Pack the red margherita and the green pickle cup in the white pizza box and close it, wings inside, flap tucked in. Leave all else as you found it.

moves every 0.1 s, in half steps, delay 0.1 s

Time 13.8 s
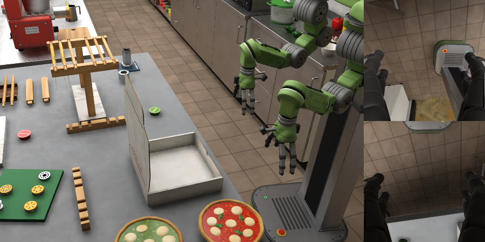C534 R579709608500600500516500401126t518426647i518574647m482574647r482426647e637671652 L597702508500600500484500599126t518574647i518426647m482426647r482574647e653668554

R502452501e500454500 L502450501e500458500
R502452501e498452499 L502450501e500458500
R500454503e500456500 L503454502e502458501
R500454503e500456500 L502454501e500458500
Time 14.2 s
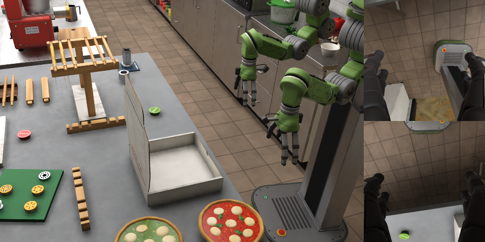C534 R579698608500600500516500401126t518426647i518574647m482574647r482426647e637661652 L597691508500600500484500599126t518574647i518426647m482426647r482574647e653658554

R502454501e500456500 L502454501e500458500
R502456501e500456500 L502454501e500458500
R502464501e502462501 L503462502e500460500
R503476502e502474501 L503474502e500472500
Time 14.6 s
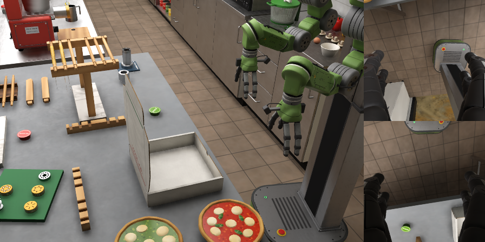C534 R578689608500600500516500401126t518426647i518574647m482574647r482426647e637651652 L597682508500600500484500599126t518574647i518426647m482426647r482574647e653648554

Re500490500 Le500488503
R502498501
hold
hold
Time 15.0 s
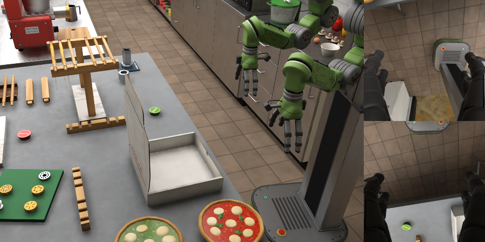C534 R579687608500600500516500401126t518426647i518574647m482574647r482426647e637648652 L597680508500600500484500599126t518574647i518426647m482426647r482574647e653645554

hold
B501500501
B507501505
B517502511
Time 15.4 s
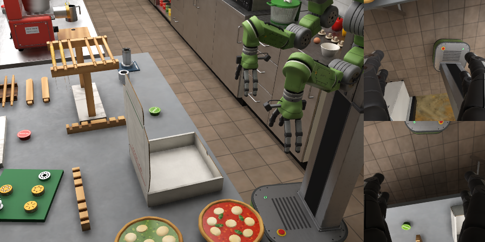C534 R578687608500600500516500401126t518426647i518574647m482574647r482426647e637648652 L597680508500600500484500599126t518574647i518426647m482426647r482574647e653645554

B527504519
B536505525
B544506530
B549507533
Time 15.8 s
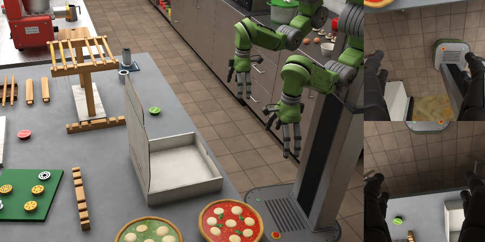C534 R567687599500600500523500403126t518426647i518574647m482574647r482426647e625648647 L592679499500600500478500597126t518574647i518426647m482426647r482574647e645645549

B552508536
B553508537
L504498501 B552508536
B549507534
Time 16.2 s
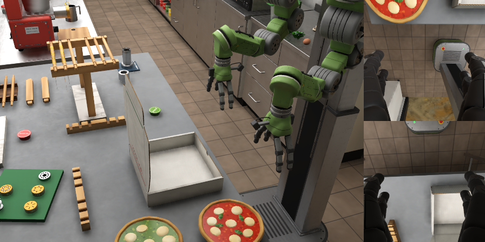C534 R546687579500600500533500406126t518426647i518574647m482574647r482426647e600648634 L582680483500600500467500594126t518574647i518426647m482426647r482574647e631645539

B544507531
B537506526
B528504520
B518502513
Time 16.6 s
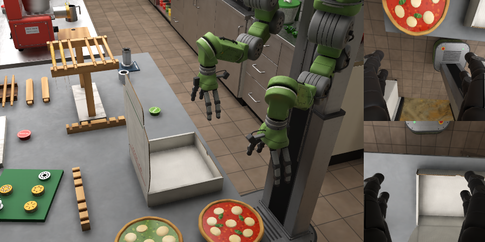C534 R532687561500600500541500409126t518426647i518574647m482574647r482426647e580648620 L577680469500600500459500591126t518574647i518426647m482426647r482574647e620645529

B508501506
hold
hold
hold
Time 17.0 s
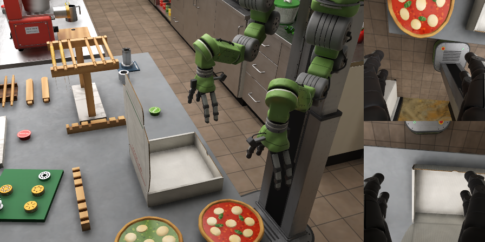C534 R531687558500600500543500410126t518426647i518574647m482574647r482426647e575648617 L577680467500600500457500590126t518574647i518426647m482426647r482574647e618645527

hold
hold
hold
hold
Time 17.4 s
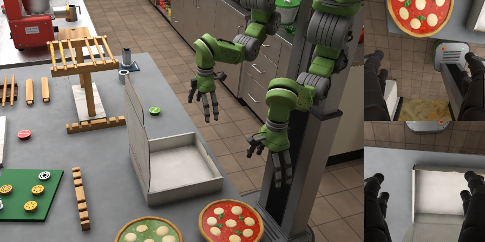C534 R531687558500600500543500410126t518426647i518574647m482574647r482426647e575648616 L576680467500600500457500590126t518574647i518426647m482426647r482574647e617645526

hold
hold
R496502511500496500500t500504500i500496500m500496500r500504500 L502502506497502500500t500495500i500505500m500505500r500495500
R487508518500488500500t500510500i500490500m500490500r500510500 L499506506494504499500t500490500i500510500m500510500r500490500
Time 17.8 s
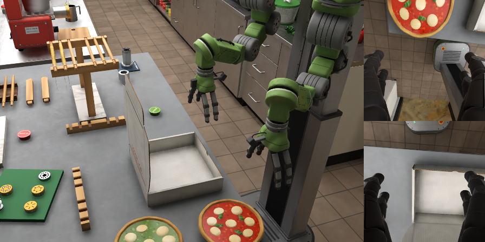C534 R531687558500600500543500410126t518426647i518574647m482574647r482426647e575648617 L577680467500600500457500591126t518574647i518426647m482426647r482574647e617645526

R475514533500478500500t500512500i500489500m500489500r500511500 L497510505490506500500t500488500i500512500m500512500r500488500
R465520549500470500500t500510500i500489500m500489500r500511500 L496512508488508502500t500490500i500511500m500511500r500489500
R455526562500462500500t500507500i500489500m500489500r500511500 L497516512487510500500t500493500i500511500m500511500r500489500
R447530571500456500500t500505500i500489500m500489500r500511500e501516517 L497518515482512499500t500495500i500511500m500511500r500489500e514538524
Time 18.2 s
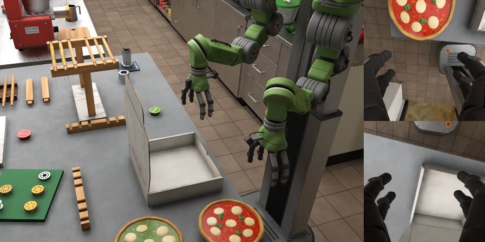C534 R524691566500600500559500420105t518440647i518560647m482560647r482440647e575651618 L576683468500600492462507592104t518560647i518440647m482440647r482560647e618650529

R445532575500452503500t500505500i500489500m500489500r500511500 L497522518477514500500t500495500i500511500m500511500r500489500
R444534578500450503500t500506500i500489500m500489500r500511500e498512514 L497528518476516499500t500494500i500511500m500511500r500489500e527544537
R442534577501450502500t500507500i500489500m500489500r500511500 L497530518474518500500t500493500i500511500m500511500r500489500
R442534577501450502500t500508500i500490500m500490500r500510500 L495532519473518501500t500492500i500511500m500511500r500489500
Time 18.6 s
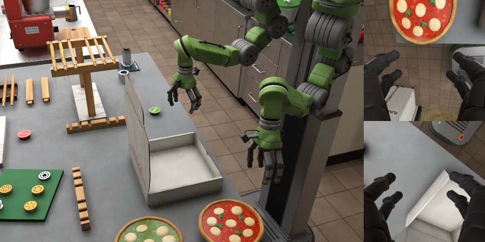C534 R511698583501600500584499446084t518447647i518547647m482547647r482453647e575655622 L575688471498597475473523593084t518553647i518453647m482453647r482547647e623660535

R440532576500450503500t500509500i500496500m500496500r500504500 L495534519470520501500t500491500i500512500m500512500r500488500
R442534577501450502500t500509500i500497500m500497500r500503500 L495538519469522499500t500491500i500512500m500512500r500488500
R501498502500500500500t500498500 L501498502500500500500t500491500i500512500m500512500r500488500
Rt500499500i500493499m500493499r500507499 Lt500491500i500511500m500511500r500489500
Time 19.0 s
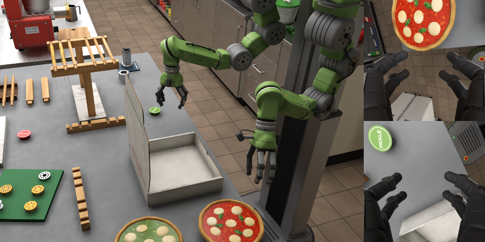C534 R500705598501600499597499476067t518457647i518540647m482540647r482460647e570661623 L573695474494590458486541590060t518542647i518467647m482467647r482533647e633669544

Rt500501499i500493499m500493499r500507499 Lt500488500i500506500m500506500r500494500
Lt500488500i500504500m500504500r500496500
Rt500504500 Lt500498499i500503499m500503499r500497499
R501500502t500504500i500505500m500505500r500495500 Lt500497499i500508498m500508498r500492498
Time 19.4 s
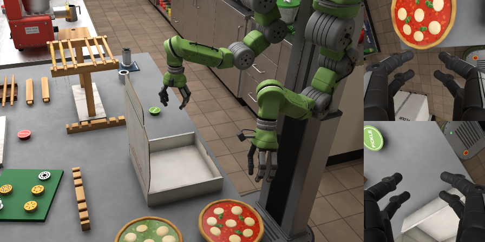C534 R503703593501600499595499468060t518457646i518534646m482534646r482466646e572660622 L574693473495593463482536592038t518529647i518475647m482475647r482525647e630667542

R500500503 L500502503t500492498i500514496m500514496r500486496
R496502508500496500500 L493514503496502498500t500496500i500499500m500499500r500501500
R491506515500490500500 L485530507492504493500t500497501
R483510524500484500500 L476550512484508493500t500500501i500492502m500492502r500508502
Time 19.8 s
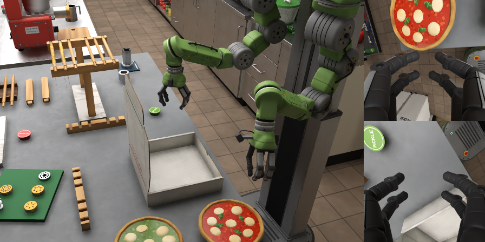C534 R502703594501600499595499470062t518461646i518538646m482538646r482462646e571660622 L572695473496592461483538591026t518524646i518482645m482482645r482518645e630668542

R475514533500478500500 L471564518475514492500
R467518545501472502500 L475562523467522493500
R461522554500468503500 L484556525462526497500
R458526559500462503500 L496546527460528501500
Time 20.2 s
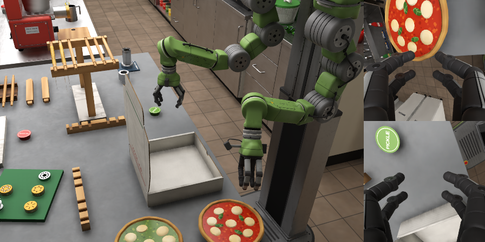C534 R496707602501600500599499488062t518461646i518539646m482539646r482461646e568662623 L566708476495583444496556583032t518524647i518477646m482477646r482523646e636672543

R455526562501460502500 L504536525460530504500
R455524559501462502500 L508530522461532506500
R459522551501466502500 L509526521461532506500
R465520543501470502500 L511524520462530507500
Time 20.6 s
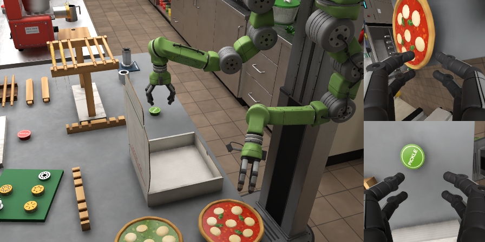C534 R486713615501600499599499516062t518461646i518539646m482539646r482461646e561666624 L566715481479562425511578562032t518524647i518476646m482476646r482523646e652672544

R472514535500476503500 L512520518467528506500
R482510525500484503500 L511514514475522504500
R493506516501490502500 L509508508484514503500
R498502507 L505502503491506502500
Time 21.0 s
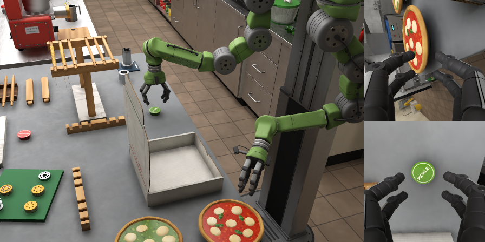C534 R480716622500600499595500532062t518461646i518539646m482539646r482461646e556667626 L567719484463544418518590540032t518524647i518476646m482476646r482523646e664669541

R500500503501498502500
R500498500
hold
hold
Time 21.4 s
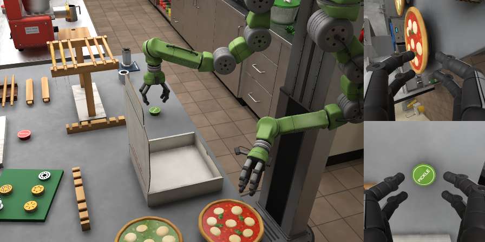C534 R480717623500600500594500534062t518461646i518539646m482539646r482461646e555668626 L568719484461542418518591538032t518524647i518476646m482476646r482523646e665669540

hold
R503498500
R504496502 L503498500
hold
R503498500
hold
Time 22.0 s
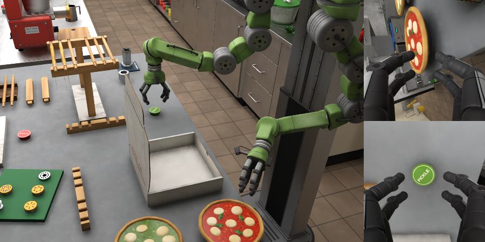C534 R480716623500600500594500534062t518461646i518539646m482539646r482461646e555668626 L568718484461542418518591538032t518524647i518476646m482476646r482523646e665669540

R502500499
R502508499 L500504497
R500518500 L497510490
R500532500 L491516482500502500500
R499546498 L486520473
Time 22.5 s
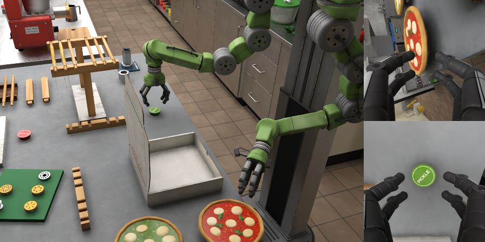C534 R480719622500600500594500534062t518461646i518539646m482539646r482461646e556668626 L567720483461542418518591538032t518524647i518476646m482476646r482523646e664669541

R499550498 L485516468
R500544500 L485508468
R503530500 L486504470
R503520500 L488500469
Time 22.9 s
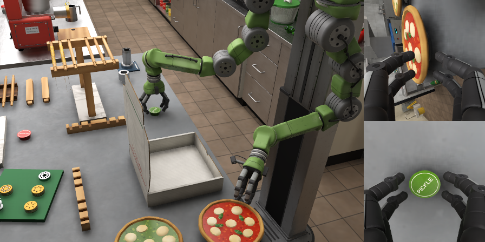C534 R479730622500600500594500534062t518461646i518539646m482539646r482461646e556671626 L563723476461542418518591538032t518524647i518476646m482476646r482523646e659672547

R503510500 L489498473
L493500482
L497500490
hold
